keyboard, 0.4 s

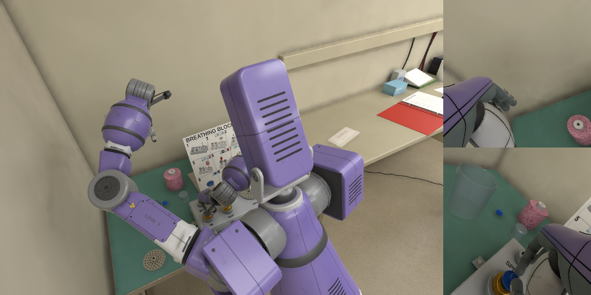R -112 818 642, -1 100 6, -65 -5 76, 1, tips 18 34 107, 19 55 108, 7 45 63, -10 43 56. L -309 485 745, 0 100 0, 65 0 -76, 96, tips 15 12 123, 21 -106 124, 4 -106 125, -13 -107 122. Base. Camera 910, -4 61 79, 100 7 0

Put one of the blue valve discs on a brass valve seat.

R> f8 x1
